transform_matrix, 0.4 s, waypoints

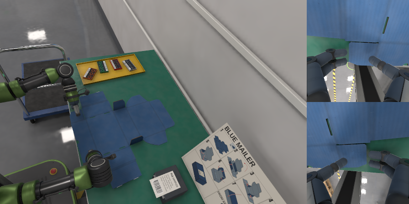R 393 -167 16, 0 12 -99, 0 -99 -12, 46, tips 0 -32 130, 12 31 131, -12 31 131. L 392 172 17, 0 -12 -99, 0 -99 12, 46, tips 0 32 130, 12 -31 131, -12 -31 131. Base. Camera 354 -502 913, 40 50 -76, 88 -45 16
right matrix: 1.000 0.003 -0.002 0.393 0.003 -0.992 0.123 -0.167 -0.002 -0.123 -0.992 0.016; gripper: 0.046; thumb: 0.000 -0.032 0.130; index: 0.012 0.031 0.131; middle: -0.012 0.031 0.131
left matrix: 1.000 0.004 -0.003 0.392 0.003 -0.993 -0.119 0.172 -0.003 0.119 -0.993 0.017; gripper: 0.046; thumb: 0.000 0.032 0.130; index: 0.012 -0.031 0.131; middle: -0.012 -0.031 0.131
base: 0.000 0.000 0.000

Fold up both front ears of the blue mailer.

right matrix: 1.000 0.003 0.000 0.394 0.003 -0.987 0.162 -0.157 0.000 -0.162 -0.987 0.002; middle: -0.012 0.030 0.131
left matrix: 1.000 0.003 0.003 0.393 0.003 -0.986 -0.165 0.162 0.003 0.165 -0.986 0.002; thumb: 0.000 0.033 0.130
